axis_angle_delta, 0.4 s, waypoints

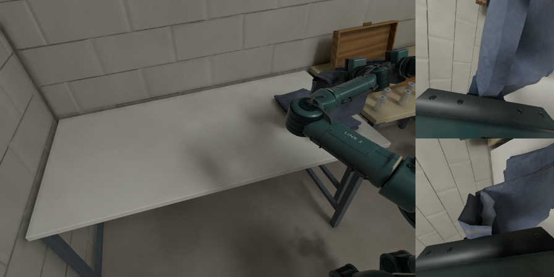R 607 -86 1181, 92 13 -37, -36 -5 -93, 13. L 610 45 1176, 91 -14 -38, -38 4 -92, 15. Base. Camera -128 703 1673, 73 -13 -67, -24 -97 -7

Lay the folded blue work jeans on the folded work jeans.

right position: -0.1 0.1 0.1; rotation: -0.14 -0.62 0.77 0.1; gripper: 0.7
left position: 0.0 0.1 0.1; rotation: 0.16 -0.99 0.00 0.3; gripper: 0.8
base: 0.2 -2.8 0.0
